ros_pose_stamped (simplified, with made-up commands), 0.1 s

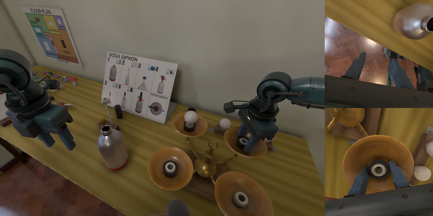R 440 -238 137, 0 -1 -100, 99 11 0, 43. L 330 301 209, 0 0 -100, -9 -100 0, 54. Base. Camera 114 7 528, 77 7 -63, 9 -100 0
right_pose: {position: {x: 0.4397, y: -0.2377, z: 0.1370}, orientation: {x: 0.668, y: 0.745, z: -0.005, w: 0.003}}
right_gripper: {position: 0.0433}
left_pose: {position: {x: 0.3296, y: 0.3013, z: 0.2090}, orientation: {x: -0.999, y: 0.044, z: 0.000, w: 0.001}}
left_gripper: {position: 0.0535}
base: {forward: 0.0000, left: 0.0000, turn_left: 0.000}

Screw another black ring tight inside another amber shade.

right_pose: {position: {x: 0.4404, y: -0.2357, z: 0.1370}, orientation: {x: 0.838, y: 0.546, z: 0.004, w: 0.004}}
right_gripper: {position: 0.0395}
left_pose: {position: {x: 0.3296, y: 0.3014, z: 0.2085}, orientation: {x: -0.999, y: 0.044, z: 0.001, w: 0.001}}
base: {forward: 0.0001, left: 0.0001, turn_left: 0.000}
